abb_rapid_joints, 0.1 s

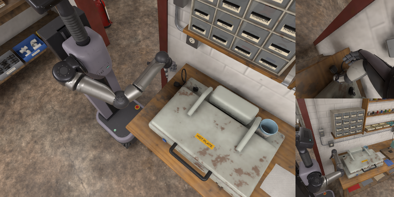R joints 64 -14 102 82 61 78 160, 340 281 132, 22 -17 -96, -26 94 -22, 51, tips 12 7 104, 17 71 105, 3 71 105, -10 72 102. Torso joints 767. Camera 738 -230 1049, -37 29 -88, 74 67 -9
MoveAbsJ [64.3,-13.9,102.1,82.1,60.6,77.6,160.5], vmax, fine, tool0;
g_MoveTo 51.2;
Set_thumb [12.2,7.5,104.2];
Set_index [17.3,71.0,104.9];
Set_middle [3.5,71.5,105.2];
Set_ring [-10.2,71.7,102.2];
Set_torso [767.2];

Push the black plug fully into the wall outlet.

MoveAbsJ [64.3,-14.0,102.0,82.0,60.5,77.5,160.5], vmax, fine, tool0;
g_MoveTo 51.0;
Set_thumb [12.2,7.4,104.2];
Set_index [17.2,71.2,104.9];
Set_middle [3.5,71.0,105.2];
Set_ring [-10.2,71.3,102.2];
Set_torso [743.2];
